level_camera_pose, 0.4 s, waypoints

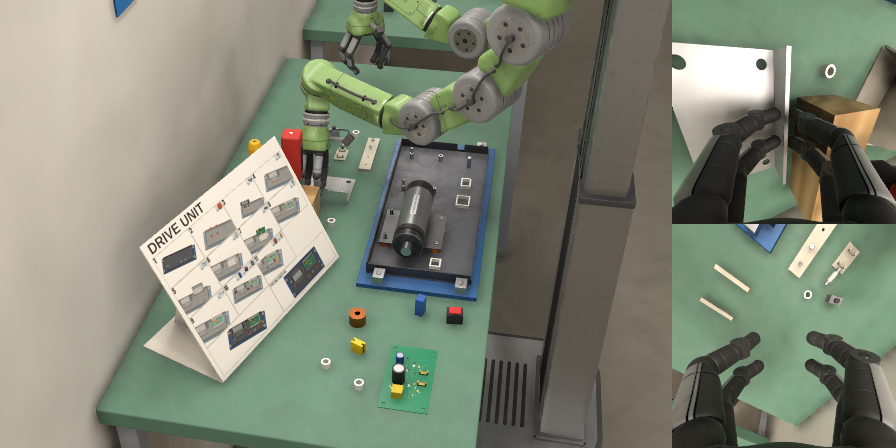R 56 1079 2085, 0 100 -1, -90 -1 -43, 51, tips 19 -34 147, 18 33 146, -18 33 146, -18 -33 146. L -76 1209 1720, -8 92 -38, -20 -39 -90, 6, tips 18 10 147, 18 -12 147, -18 -11 147, -18 11 147. Base. Camera 1246, -1 61 79, 100 2 0
R514770771500600499410499457051t500500500i500500500m500500500r500500500 L481802680492592462480461410006t500500500i500500500m500500500r500500500 B500500500

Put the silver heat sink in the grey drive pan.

Rm500501500r500499500 L481802680492592462480461410000t500478489i500530484m500531483r500471484
